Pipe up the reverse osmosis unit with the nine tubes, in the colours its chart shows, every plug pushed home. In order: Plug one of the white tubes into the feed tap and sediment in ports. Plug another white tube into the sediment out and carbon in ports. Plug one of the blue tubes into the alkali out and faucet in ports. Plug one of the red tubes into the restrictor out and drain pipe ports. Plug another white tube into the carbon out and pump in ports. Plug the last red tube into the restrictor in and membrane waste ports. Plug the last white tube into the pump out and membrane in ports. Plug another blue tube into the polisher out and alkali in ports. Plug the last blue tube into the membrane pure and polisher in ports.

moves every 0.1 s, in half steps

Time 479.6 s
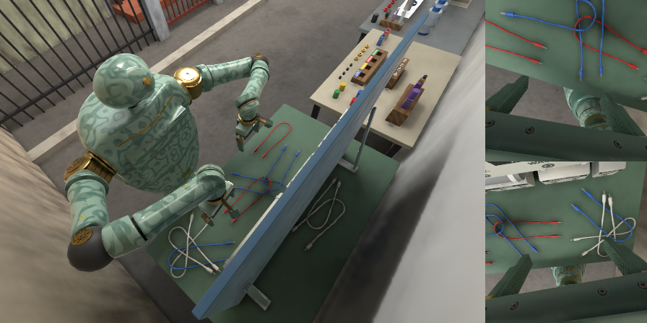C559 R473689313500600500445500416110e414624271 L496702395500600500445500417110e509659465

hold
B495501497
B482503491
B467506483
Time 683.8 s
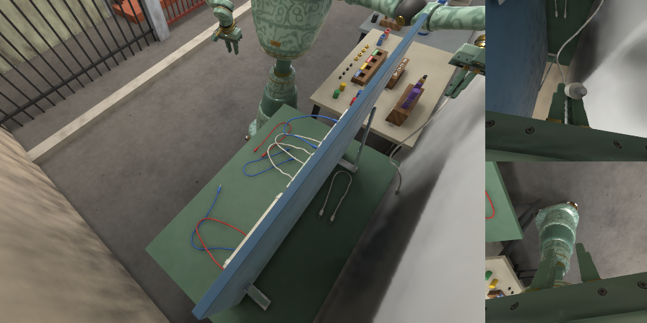C559 R480677516509598515415500552030e432593560 L646626375453568444576500435005e645613468

R500462502e502460502 L498460500500500500500e496456500
R500468502e502464500 L498468500e498462500
R500476500e502472500 L500476502e498474500
R500486500e500484500 L500486502e498486500
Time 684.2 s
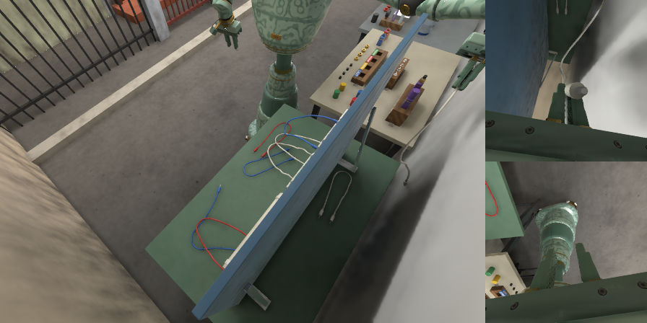C559 R480670516509598515415500552030e433586559 L646619375453568444576500435005e645606468

hold
L500498500
hold
hold
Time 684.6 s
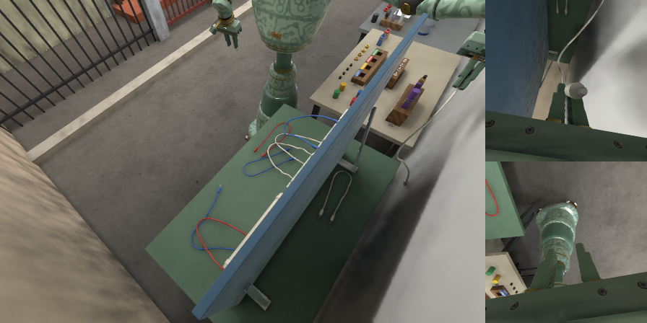C559 R480670516509598515415500552030e433585559 L646619375453568444576500435005e644605468

hold
hold
hold
hold
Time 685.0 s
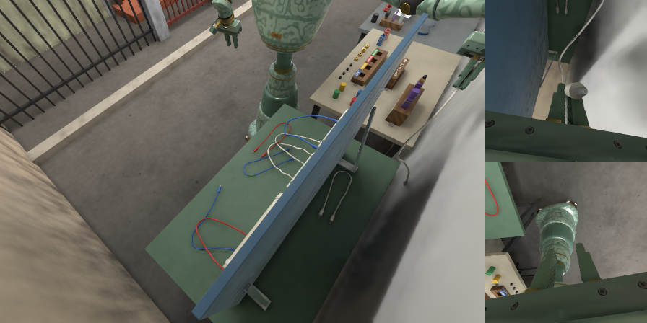C559 R480670516509598515415500552030e433585559 L646619375453568444576500435005e644605468

hold
L500498502
hold
hold
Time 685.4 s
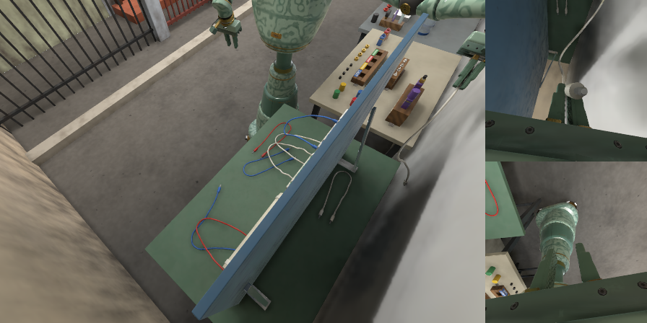C559 R480670516509598515415500552030e433585559 L646619375453568444576500435005e644605468

hold
hold
hold
hold
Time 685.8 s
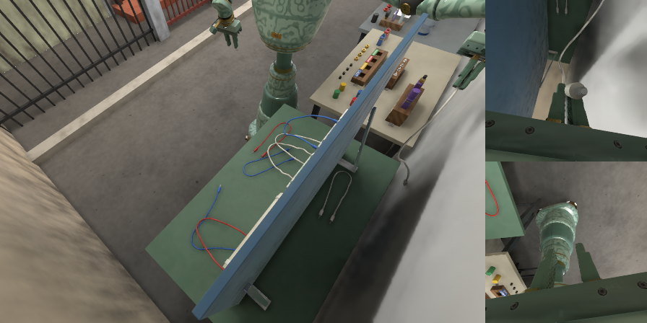C559 R480670516509598515415500552030e433585559 L646619375453568444576500435005e644605468

hold
hold
hold
hold
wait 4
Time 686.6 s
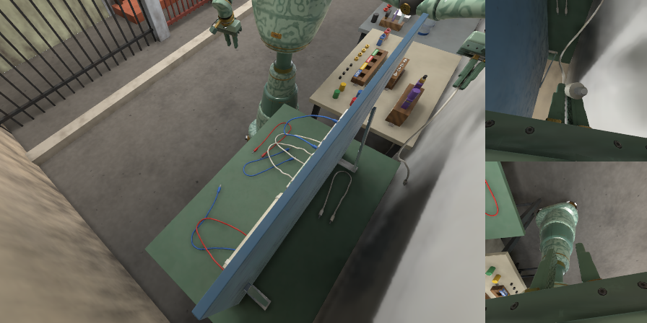C559 R480670516509598515415500552030e433585559 L646619375453568444576500435005e644605468

hold
hold
hold
hold
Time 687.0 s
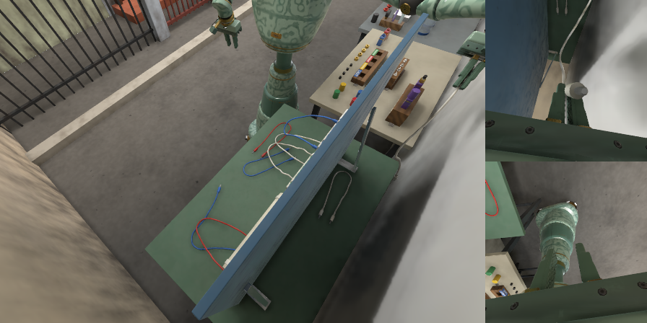C559 R480670516509598515415500552030e433585559 L646619375453568444576500435005e644605468

hold
hold
hold
hold
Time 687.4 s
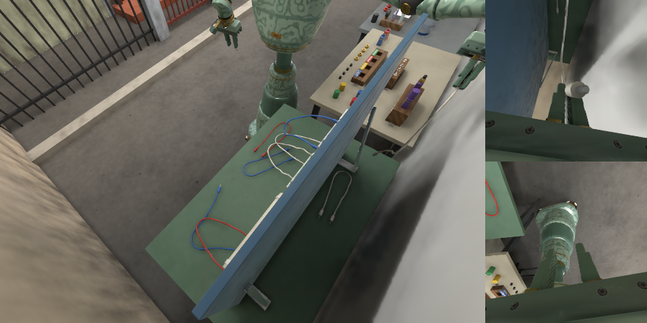C559 R480670516509598515415500552030e433585559 L646619375453568444576500435005e644605468

hold
hold
hold
hold
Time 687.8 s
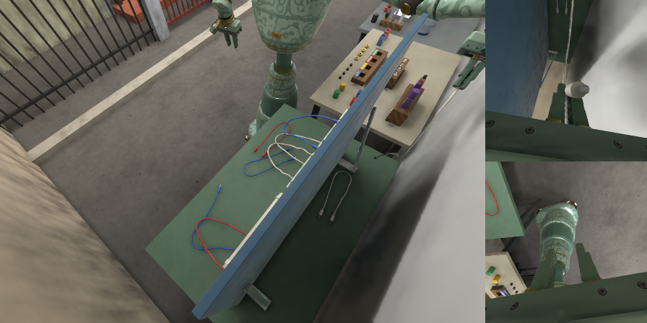C559 R480670516509598515415500552030e433585559 L646619375453568444576500435005e644605468

hold
L506498512502502500500
L512498526504504498500
L525498546506508496500
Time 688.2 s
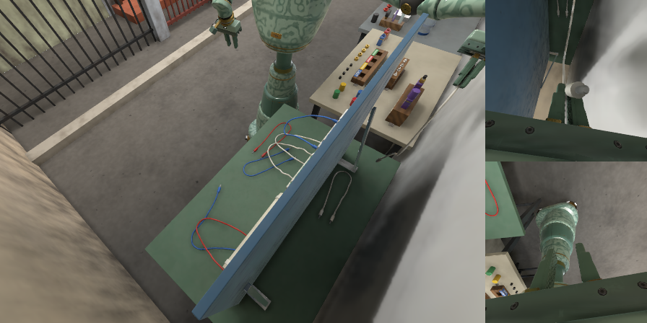C559 R480670516509598515415500552030e433585559 L647619377453569446576500434005e646606469

L535498563508512494500
L543498581510516492500
L549500593512518490500
L549500593512518488500
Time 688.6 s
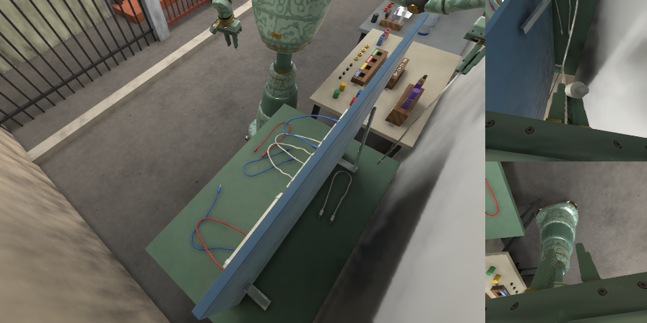C559 R480670516509598515415500552030e433585559 L656619392453576455569500427005e656608478

L545498589512518488500e559466567
L541494585512520488500e559422585
L539492583510518488500e549406587
L541492585508516488500e535424573
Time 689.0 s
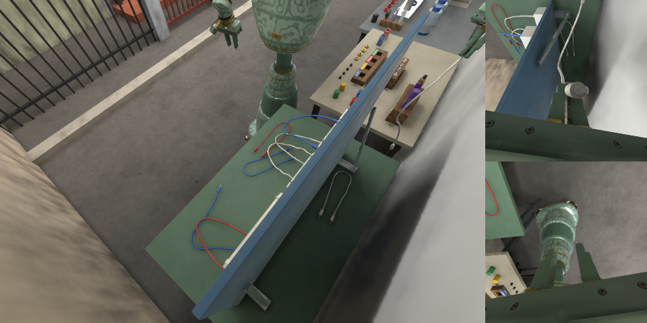C559 R480670516509598515415500552030e433585560 L665619410456584468558499419005e668595494

L549498593510516490500
L550502597510518488500
L537502593510520488500
L517504584508520490500
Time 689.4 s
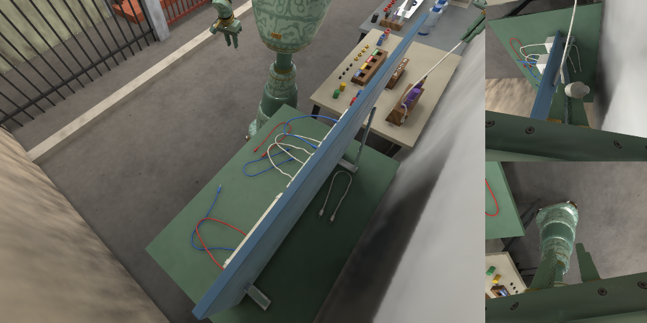C559 R480670516509598515415500552030e433585560 L674619429460589478548500412005e674586508

L485508570504520494500e517496558
L453512557502520498500
L425514543500520502500
L407518533500520506500
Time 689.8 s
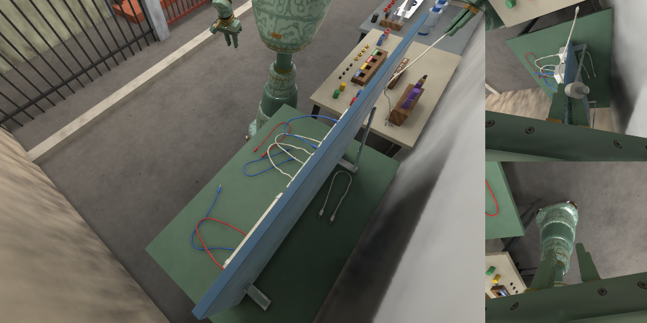C559 R480670516509598515415500552030e433585559 L666622442460590485535499406005e677585520

L396518530498520508500e506510524
L394518530498520510500e506516518
L396518530498520510500e504512508
L396518528498520508500e502504506
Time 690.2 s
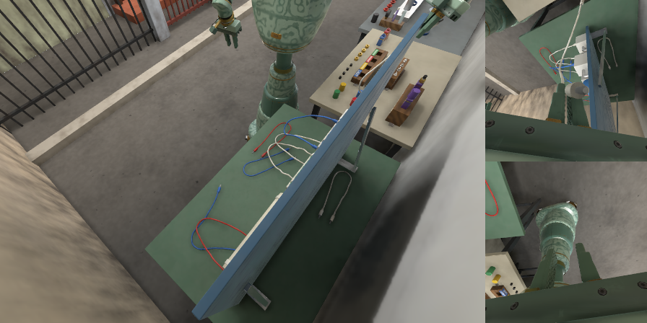C559 R480670516509598515415500552030e433585559 L644626448453588490521500402005e678587525

L394518528498520508500
L394518530500520510500
L394518530500520510500
R500500500 L396518528498522508500e500518472
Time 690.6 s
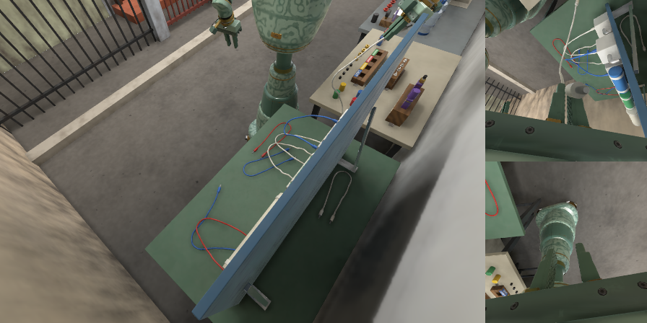C559 R480670516509598515415500552030e433585559 L622630455448585497507501400005e678588523

L396514526498524506500e497522458
L400508522500528502500e491522438
L404500518500534496500e483524418
L408494513498540492500
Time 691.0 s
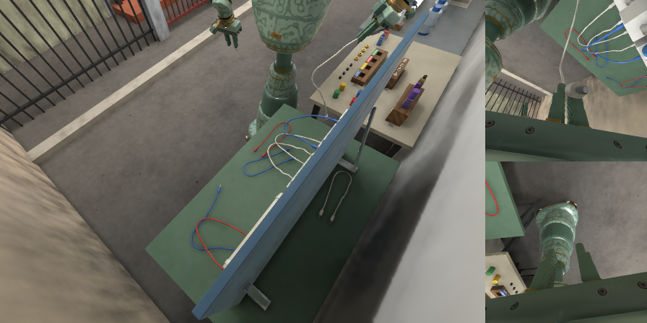C559 R480670516509598515415500552030e433585559 L601632460448585508485500401005e676593510

L414486509496544488500
L420484507496546486500
L428484507494544486500
Re500502500 L434486507494542488500e424538401
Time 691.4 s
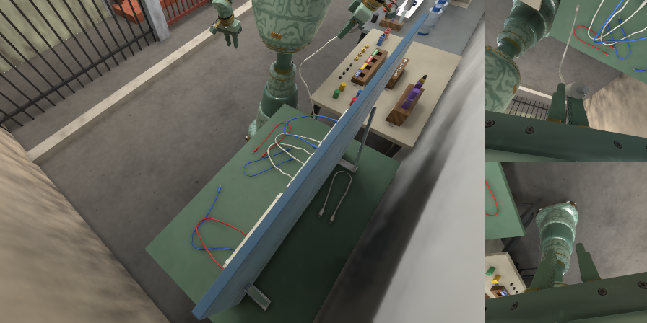C559 R480670516509598515415500552030e433585559 L584630462462590520454500411005e664604486

L432484507492542488500e421500413
Re500500500 L424478507488548486500e409476419
Re500502500 L418480507486550486500e403466428
L416480507484550488500e403454442
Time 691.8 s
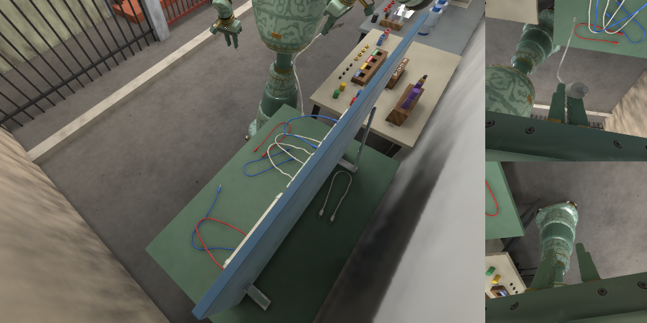C559 R480670516509598515415500552030e433585559 L569626463479595523426500432005e644601468

L418480507484550490500e407446455
L420480509484552492500e407440467
L420480509482552494500e406438477
L418480509480550494500e406444485
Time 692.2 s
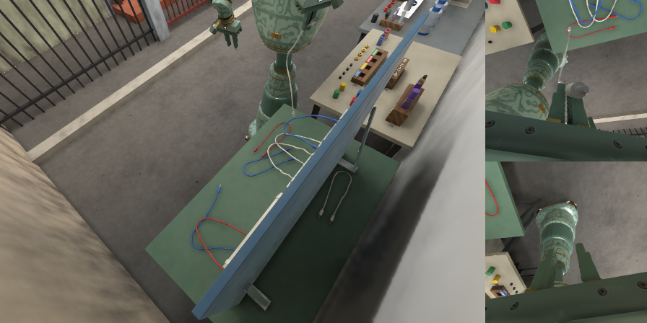C559 R480670516509598515415500552030e433585559 L551622464494599516406500465005e624589461

L424482507482546496500e416448495
L434484507486542498500
L450488505488532502500
L468492505492520502500
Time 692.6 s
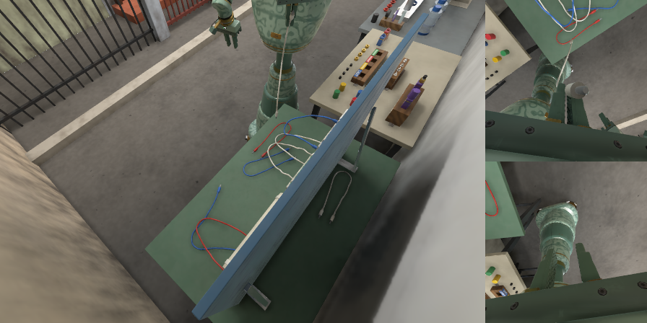C559 R479670516509598515415500552030e433585559 L537619466500600505400500495005e608581460

L484494502496510502500
hold
hold
hold
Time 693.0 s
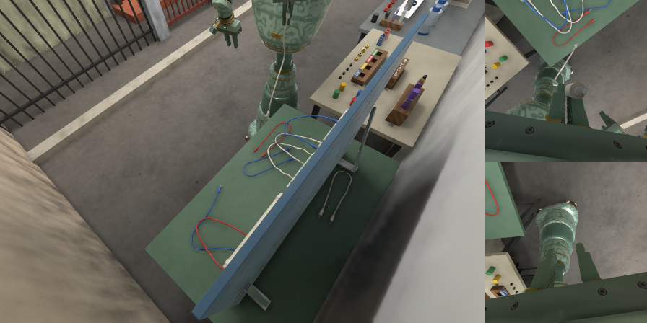C559 R480670516509598515415500552030e433585560 L535618466499600503400499499005e605580460

hold
hold
hold
B500497500
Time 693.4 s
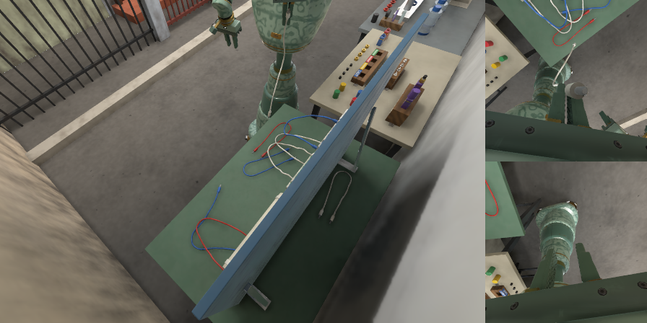C559 R480670516509598515415500552030e433585560 L535618466499600503400499499005e606580460

B498489500
B497480501
B496476501
B497480500
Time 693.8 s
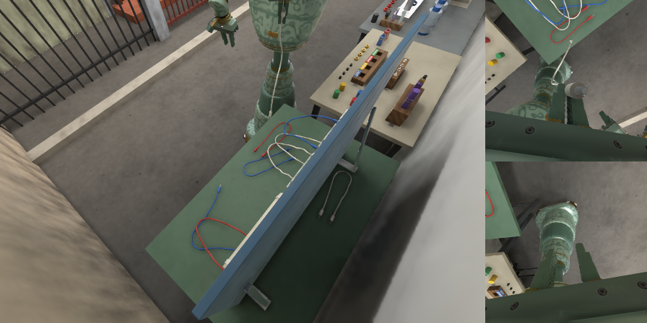C559 R474670521509598515414500552030e427585564 L530618470499600503400499499005e600581465

B499489500
hold
B501498502
B503497504
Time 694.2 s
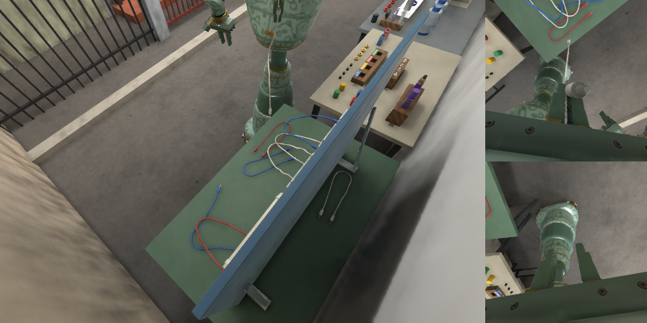C559 R472670522509598515414500552030e425585565 L528618471499600504400499499005e598580466

L494498506 B504495505
B505494506
B506492508
B508491510
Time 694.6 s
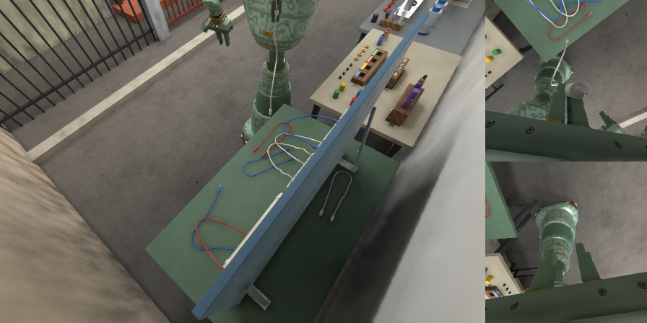C559 R469670521509598515413500550030e421585563 L525618471500600503400500497005e596580467

B509490511
B510489512
B511487514
B512485516
